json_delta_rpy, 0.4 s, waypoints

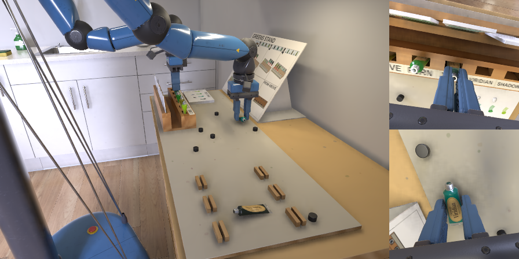R 602 -249 31, 0 1 -100, -89 45 0, 25. L 492 8 101, 1 1 -100, 37 93 1, 9. Base. Camera -3 -861 387, 50 75 -43, 83 -56 -3

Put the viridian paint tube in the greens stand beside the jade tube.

{"right": {"position": {"x": -23.4, "y": 53.9, "z": 43.6}, "rotation": {"roll": 5.2, "pitch": 5.7, "yaw": -24.9}, "grip": 0.24}, "left": {"position": {"x": -0.8, "y": 0.3, "z": 2.8}, "rotation": {"roll": -0.2, "pitch": -0.1, "yaw": -0.3}, "grip": 0.20}, "base": {"forward": -0.1, "left": -0.1, "turn_left": 0.0}}
